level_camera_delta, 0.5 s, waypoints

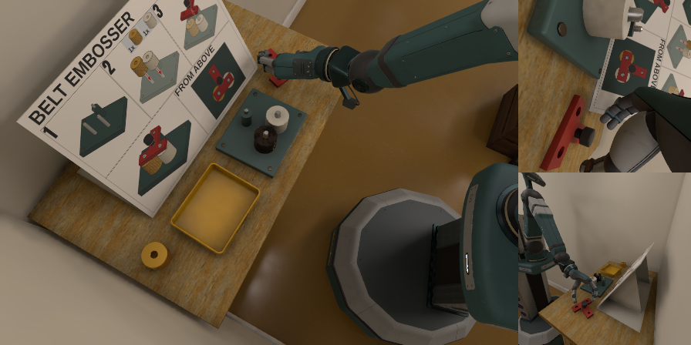R 75 668 522, -14 60 79, -98 0 -18, 59, tips 15 10 124, 21 84 125, 4 84 126. Camera 718, 3 94 34, 100 -3 0

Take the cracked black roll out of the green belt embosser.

R481460402470498498501t500499500i500499500m500500500
